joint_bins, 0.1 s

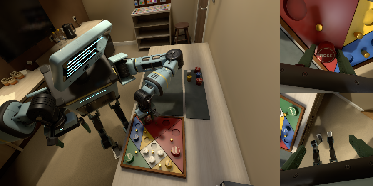R joints 155 35 -89 109 122 -99 77, 413 -128 274, 0 0 -100, 0 -100 0, 110. L joints 138 56 -107 134 93 -81 79, 384 224 52, 0 0 -100, 5 -100 0, 53. Torso joints 328. Base. Camera 829 62 767, -67 23 -70, 48 86 -17

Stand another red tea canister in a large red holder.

128 128 128 128 128 128 128 255 131 128 131 128 132 125 127 124 128 128 128 128
